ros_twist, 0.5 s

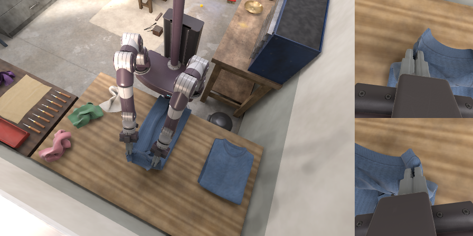R 577 22 930, 71 29 -65, 37 -93 0, 5. L 572 184 931, 77 -1 -64, -2 -100 0, 5. Base. Camera 626 281 1884, -36 -10 -93, -43 90 7

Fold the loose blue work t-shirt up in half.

right_twist: {linear: {x: -0.001, y: 0.000, z: 0.001}, angular: {x: 0.00, y: 0.00, z: 0.00}}
right_gripper: {position: 0.002}
left_twist: {linear: {x: -0.001, y: -0.001, z: 0.001}, angular: {x: 0.00, y: 0.00, z: 0.00}}
left_gripper: {position: 0.003}
cmd_vel: {linear: {x: -0.294, y: -0.006}, angular: {z: 0.003}}
